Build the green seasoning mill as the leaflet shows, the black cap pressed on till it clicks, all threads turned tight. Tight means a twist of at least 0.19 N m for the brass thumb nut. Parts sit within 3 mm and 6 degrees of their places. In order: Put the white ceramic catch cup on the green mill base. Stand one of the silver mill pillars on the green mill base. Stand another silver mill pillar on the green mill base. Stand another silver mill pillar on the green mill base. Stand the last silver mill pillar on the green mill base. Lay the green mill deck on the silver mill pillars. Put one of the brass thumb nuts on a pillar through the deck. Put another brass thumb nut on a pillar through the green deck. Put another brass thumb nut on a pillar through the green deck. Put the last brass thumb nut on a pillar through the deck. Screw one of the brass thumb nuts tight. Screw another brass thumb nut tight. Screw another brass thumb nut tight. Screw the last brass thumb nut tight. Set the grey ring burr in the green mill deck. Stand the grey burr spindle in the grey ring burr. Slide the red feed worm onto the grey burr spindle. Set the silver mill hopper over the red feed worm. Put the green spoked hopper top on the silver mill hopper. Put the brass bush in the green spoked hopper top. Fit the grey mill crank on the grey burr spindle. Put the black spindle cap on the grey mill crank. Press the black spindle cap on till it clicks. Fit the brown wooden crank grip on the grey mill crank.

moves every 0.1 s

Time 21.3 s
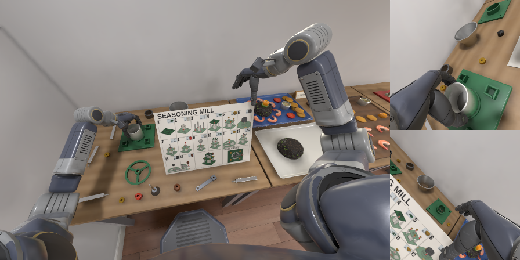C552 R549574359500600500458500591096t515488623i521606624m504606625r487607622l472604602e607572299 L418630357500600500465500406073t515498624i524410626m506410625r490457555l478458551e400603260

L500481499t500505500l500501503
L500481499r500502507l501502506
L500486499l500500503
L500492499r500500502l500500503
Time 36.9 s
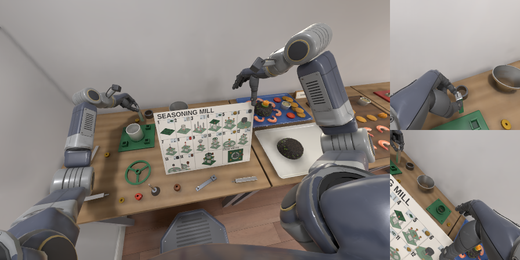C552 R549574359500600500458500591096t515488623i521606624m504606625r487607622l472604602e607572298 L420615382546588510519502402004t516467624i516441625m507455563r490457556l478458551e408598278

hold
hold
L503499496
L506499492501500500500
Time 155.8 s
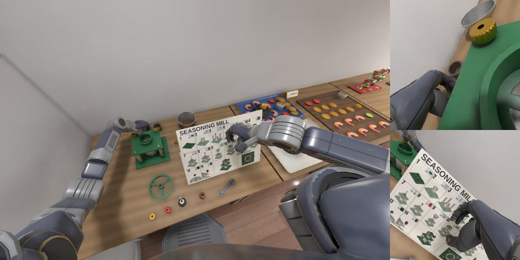C551 R541608322501600500458500591032t515523624i524570625m506570625r490540566l479539560e625555267 L422660372499600500461500408019t515470624i524436625m506437625r490460562l479460557e413606272

L501473498m500505498r500500497l500500498
L502464496t501490498r500500497l500500498
L502458495500501500500l500499498e489492501
L503454495t501489497i499506499r500499497l500499498e488489504
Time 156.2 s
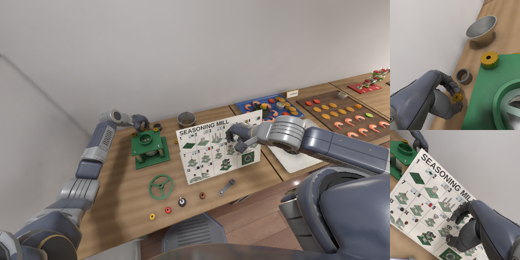C551 R541608322501600500458500591032t515523624i524570625m506570625r490540566l479539560e625555267 L423646371499600500460500408018t515470624i523437625m506437625r491460559l479460554e410604271

L503453495500501499500t501487497m500506498l500499498e490488506
L504454494t501486496i499507498l500499498e491487507
L505457493499501500500t501487496r499499499
L508463490l500499499
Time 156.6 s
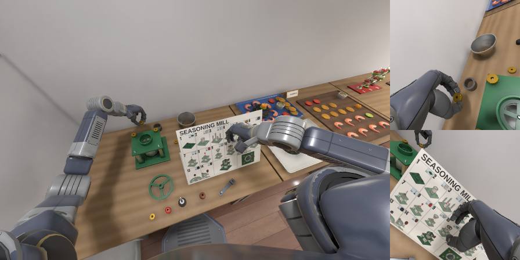C551 R541608322501600500458500591032t515523624i524570625m506570625r490540566l479539560e625555267 L425626369500600500459500409018t515470624i524437625m507437625r490459557l478459552e405599273

L513470485500501500500r499499499
L518481477500501500500
L523490471500501500500
L527496467500502499500
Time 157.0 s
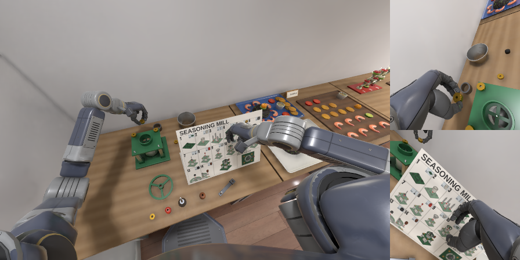C551 R541608322501600500458500591032t515523624i524570625m506570625r490540566l479539560e625555267 L432617360499600500458500409018t515470624i524437625m507437625r490458556l478458551e405601270

L530499465
L530500464499501500500e506515484
L529502465e506514485
L526508468500501500500e509516483
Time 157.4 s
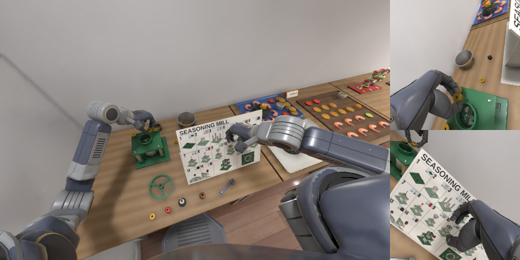C551 R541608322501600500458500591032t515523624i524570625m506570625r490540566l479539560e625555267 L446617345500600500457500410018t515470624i524437625m507437625r490458556l478458551e408608263

L523515472
L517519479499501500500
L511520486499501500500
L505516492
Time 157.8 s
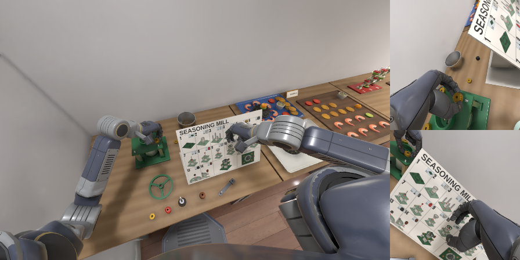C551 R541608322501600500458500591032t515523624i524570625m506570625r490540566l479539560e625554267 L453624337500600500455500410018t515470624i524437625m507437625r490458556l478458551e414615255

L502511496
hold
hold
hold
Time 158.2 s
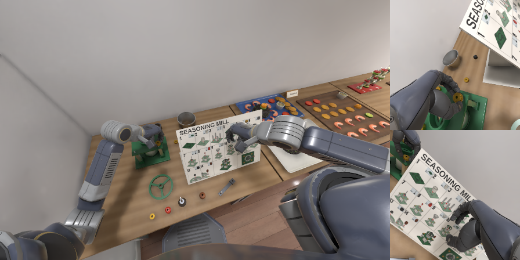C551 R541608322501600500458500591032t515523624i524570625m506570625r490540566l479539560e625555267 L454628336500600500455500411018t515470624i524437625m507437625r490458556l478458551e416617253

hold
L499500499
L498500499
L498501499
L498502499501500500500
L499505499
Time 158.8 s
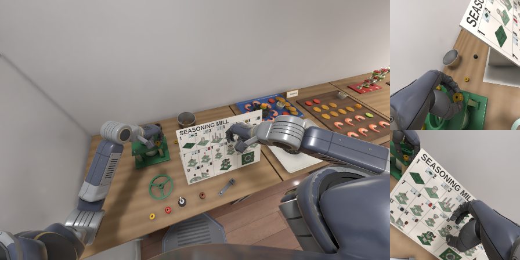C551 R541608322501600500458500591032t515523624i524570625m506570625r490540566l479539560e625555267 L454629336500600500455500411018t515470624i524437625m507437625r490458556l478458551e416617252

L500506499
L500506499
L499505499
hold
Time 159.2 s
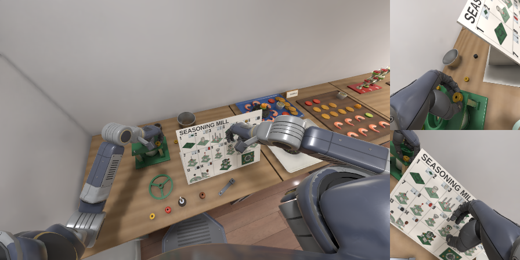C551 R541608323501600500458500591032t515523624i524570625m506570625r490540566l479539560e625555268 L454630336500600501455501411018t515469624i524437625m507437625r490458556l478458551e417618251

hold
hold
L499502499
L499502500
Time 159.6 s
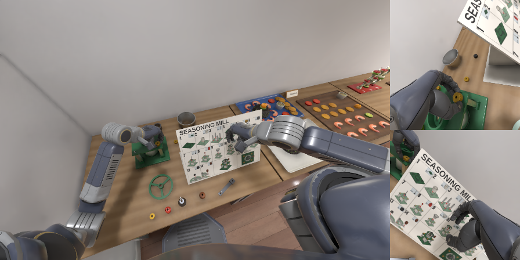C551 R541608323501600500458500591032t515523624i524570625m506570625r490540566l479539560e624555268 L453630336500600501455501411018t515469624i524437625m507437625r490458556l478458551e416618251

hold
L498502500
L498502499
L498503498
